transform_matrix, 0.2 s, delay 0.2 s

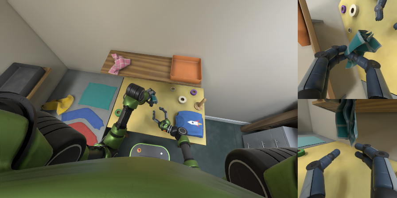R 417 -17 145, 85 52 3, 51 -84 21, 36, tips 0 -27 145, 12 26 147, -12 26 146. L 484 37 272, 64 -46 -62, -48 39 -78, 0, tips 0 6 141, 12 -9 145, -12 -6 144. Base. Camera 95 8 957, 45 6 -89, 13 -99 0
right matrix: -0.137 0.506 0.852 0.417 0.163 -0.836 0.523 -0.017 0.977 0.210 0.032 0.145; gripper: 0.036; thumb: 0.000 -0.027 0.145; index: 0.012 0.026 0.147; middle: -0.012 0.026 0.146
left matrix: -0.604 -0.481 0.635 0.484 -0.797 0.391 -0.461 0.037 -0.027 -0.784 -0.620 0.272; gripper: 0.000; thumb: 0.000 0.006 0.141; index: 0.012 -0.009 0.145; middle: -0.012 -0.006 0.144
base: 0.000 0.000 0.000

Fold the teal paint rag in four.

right matrix: -0.234 0.335 0.913 0.428 0.250 -0.886 0.390 0.009 0.940 0.320 0.123 0.139; gripper: 0.030; thumb: 0.000 -0.025 0.146; index: 0.012 0.024 0.147; middle: -0.012 0.024 0.147
left thumb: 0.000 -0.008 0.135; index: 0.012 0.006 0.138; middle: -0.012 0.005 0.139
base: 0.000 0.000 0.001
